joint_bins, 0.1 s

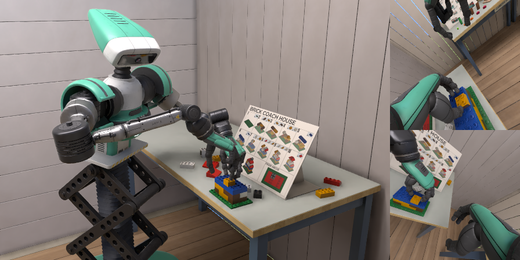R joints 90 61 -76 114 79 -61 16, 519 -150 962, 0 1 -100, 79 61 1, 44, tips 15 17 124, 24 77 125, 6 77 125, -10 40 66, -22 39 60. L joints 48 30 -47 114 40 -80 21, 489 22 867, 0 -1 -100, -80 60 0, 31, tips 15 -24 124, 24 -70 126, 6 -70 125, -10 -43 56, -22 -42 51. Torso joints 217. Base. Camera 894 -1172 1426, -40 87 -30, 91 41 -1

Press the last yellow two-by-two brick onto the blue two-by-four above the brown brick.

128 128 128 128 128 128 128 118 128 128 128 128 128 128 128 128 128 128 128 128 128 128 128 132 131 135 135 136 119 129 140 128 132 128 128 124 128 128 124 128 128 128 128 127 127 129 128 128 128 128
